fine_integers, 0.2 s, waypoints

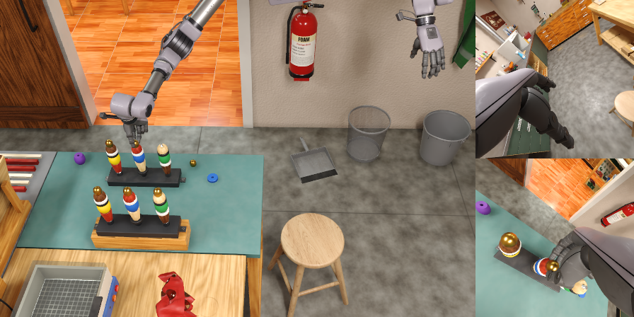R 337 -704 217, 30 -9 -95, -91 26 -31, 21, tips 14 29 124, 22 64 125, 5 65 126, -12 43 56, -28 40 51. L 418 341 434, 0 0 -100, -100 0 0, 96, tips 15 12 123, 26 -105 124, 5 -106 125, -16 -106 122, -40 -102 103. Base. Camera 1669 -508 1482, -67 10 -73, 19 98 -5
33726,-70412,21744,-17670,23420,-3757,2126,1388,2850,12400,2200,6430,12515,500,6523,12573,-1178,4304,5602,-2781,4044,5073,41777,34149,43358,-22207,22219,12,9600,1502,1199,12308,2592,-10544,12443,500,-10620,12530,-1612,-10636,12167,-3973,-10203,10318,0,0,0

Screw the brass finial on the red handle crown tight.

33820,-70499,21748,-18481,22592,-3731,2038,1388,2750,12400,2200,6530,12515,500,6623,12573,-1170,4313,5605,-2759,4051,5066,41792,34078,43349,-22210,22223,-1,9600,1500,1195,12310,2592,-10540,12445,500,-10616,12531,-1612,-10636,12167,-3972,-10202,10319,0,11,3
